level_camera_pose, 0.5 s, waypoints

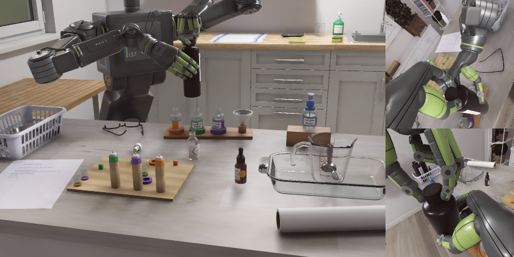R -15 293 1485, 72 62 31, 43 -5 -90, 48, tips 18 15 124, 22 78 125, 4 79 126, -13 75 122, -28 71 109. L -13 206 1484, 0 100 -1, 74 1 67, 20, tips 21 -28 124, 24 -65 125, 5 -63 125, -10 -43 56, -22 -41 51. Base. Camera 512, -1 32 95, 100 3 0
R496573621572562531543495410048t500500500i500500500m500500500r500500500l500500500 L497551621500600499574501567020t500500500i500500500m500500500r500500500l500500500 B500500500

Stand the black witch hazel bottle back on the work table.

R496573621571562533545496411034t502553478i499470492m501482495r500495499l500501500 L497552621500600499569500572030t500506500i500493500m500493500l501500500
